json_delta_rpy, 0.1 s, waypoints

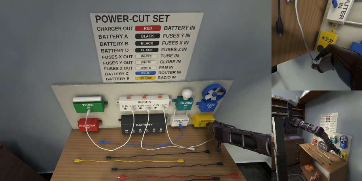R 478 -548 901, 2 -83 -55, 91 25 -34, 1, tips 12 30 104, 13 49 105, 6 37 55, -8 33 49, -18 33 44. Base. Head -8 38. Camera 137 -16 1516, 78 -11 -61, -14 -99 0

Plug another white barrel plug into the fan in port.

{"arm": {"position": {"x": -7.7, "y": 10.1, "z": 31.1}, "rotation": {"roll": -8.0, "pitch": 11.3, "yaw": 11.6}, "grip": 0.00, "thumb": {"thumb_x": 1.2, "thumb_y": 11.9, "thumb_z": -3.9}, "index": {"index_x": 1.9, "index_y": -11.7, "index_z": -4.0}, "middle": {"middle_x": 0.0, "middle_y": 0.5, "middle_z": -1.1}, "ring": {"ring_x": -0.1, "ring_y": 0.2, "ring_z": 0.4}, "little": {"little_x": 0.0, "little_y": 1.0, "little_z": -0.9}}, "base": {"forward": -0.2, "left": -0.4, "turn_left": 0.0}}
